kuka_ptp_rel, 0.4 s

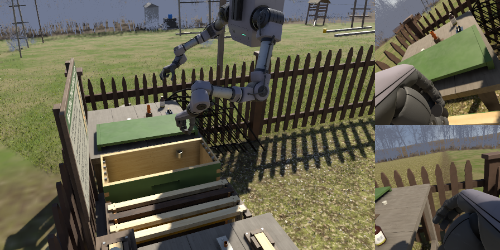R joints -23 63 79 142 -33 -37, 384 -503 127, 23 67 -70, 96 -25 7, 48, tips 15 15 124, 23 79 125, 5 78 125, -11 40 66, -27 37 60. L joints 14 21 91 54 -88 -61, 493 307 129, 0 0 -100, -42 91 0, 14, tips 15 -32 124, 22 -61 125, 5 -61 125, -12 -43 56, -28 -40 51. Torso joints 606. Base. Camera 854 1430 783, -27 -84 -47, -95 31 -1

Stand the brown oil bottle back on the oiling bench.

R: PTP_REL {A1 0.74, A2 -1.20, A3 2.78, A4 -5.62, A5 1.43, A6 4.32}
R: GRIP(48.0)
L: GRIP(0.0)
SET_base({forward 0.0, left -5.7, turn_left -0.85})
